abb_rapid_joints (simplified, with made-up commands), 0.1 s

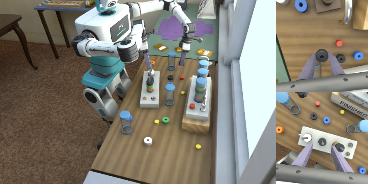R joints 99 11 -90 122 -91 85 -96, 302 31 194, 15 9 -98, 48 -88 -1, 64. L joints 92 50 -105 95 -83 80 -121, 449 267 90, -13 -4 -99, 27 -96 0, 40. Torso joints 351. Base. Camera 795 -985 946, -38 65 -66, 89 45 -7
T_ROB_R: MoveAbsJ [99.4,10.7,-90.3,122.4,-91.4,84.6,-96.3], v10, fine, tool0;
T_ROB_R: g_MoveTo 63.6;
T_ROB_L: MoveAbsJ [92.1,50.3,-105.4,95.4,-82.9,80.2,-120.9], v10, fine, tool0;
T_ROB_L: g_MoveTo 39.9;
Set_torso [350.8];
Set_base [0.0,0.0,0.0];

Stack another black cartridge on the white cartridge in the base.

T_ROB_R: MoveAbsJ [100.2,20.1,-90.2,127.3,-90.0,86.2,-92.0], v400, fine, tool0;
T_ROB_L: MoveAbsJ [96.7,47.1,-108.0,97.9,-79.7,79.8,-116.2], v200, fine, tool0;
T_ROB_L: g_MoveTo 0.5;
Set_torso [345.2];
Set_base [-0.2,0.0,0.0];
